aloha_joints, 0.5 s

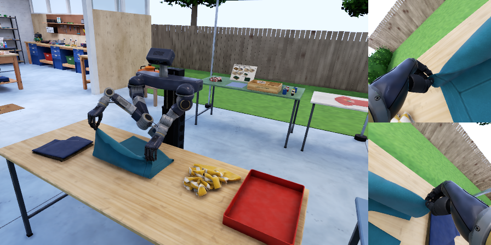R joints -48 64 61 119 -40 -99 -45, 486 -202 1017, 13 0 -99, 99 -1 13, 0, tips 17 48 121, 21 60 127, 3 54 125, -12 48 122, -27 50 109. L joints -52 41 73 121 -18 -91 -38, 474 221 920, 12 1 -99, -99 1 -12, 0, tips 19 -49 121, 22 -62 127, 3 -50 123, -12 -49 122, -28 -51 109. Torso joints 545. Base. Camera 1412 965 1627, -81 -46 -37, -51 86 4
[-0.914, 0.713, 1.267, 2.115, -0.311, -1.581, -0.668, 0.00, 0.019, -0.049, 0.121, 0.022, -0.062, 0.127, 0.003, -0.050, 0.123, -0.012, -0.049, 0.122, -0.028, -0.051, 0.109, -0.842, 1.122, 1.057, 2.085, -0.706, -1.721, -0.777, 0.00, 0.017, 0.048, 0.121, 0.021, 0.060, 0.127, 0.003, 0.054, 0.125, -0.012, 0.048, 0.122, -0.027, 0.050, 0.109, 0.545, 0.000, 0.000, 0.000]

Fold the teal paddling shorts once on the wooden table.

[-0.999, 0.674, 1.338, 2.244, -0.266, -1.619, -0.679, 0.00, 0.021, -0.080, 0.100, 0.019, -0.029, 0.112, 0.004, -0.045, 0.119, -0.012, -0.050, 0.122, -0.028, -0.051, 0.109, -0.936, 1.209, 1.053, 2.288, -0.831, -1.800, -0.920, 0.00, 0.022, 0.080, 0.100, 0.019, 0.029, 0.113, 0.004, 0.043, 0.119, -0.012, 0.048, 0.122, -0.027, 0.050, 0.109, 0.545, 0.000, 0.000, 0.000]
